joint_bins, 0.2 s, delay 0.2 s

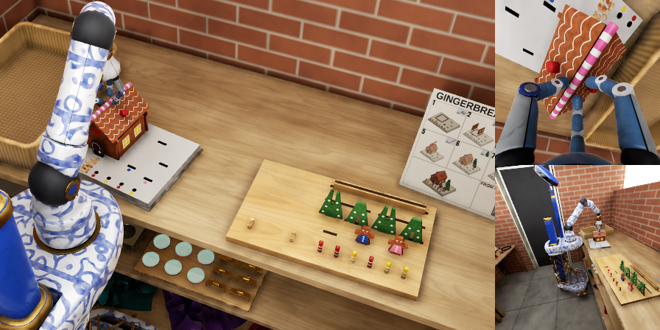R joints 8 34 36 100 -24 54 -46, 509 149 983, 0 0 -100, 12 99 0, 30, tips 0 -23 146, 20 11 146, -20 11 147. Torso joints 576. Base. Camera -702 -736 2216, 65 24 -72, 38 -93 3

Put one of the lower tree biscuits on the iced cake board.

132 123 130 126 133 135 124 54 128 128 128 128 128 128 128 128 128 128 128 128 128
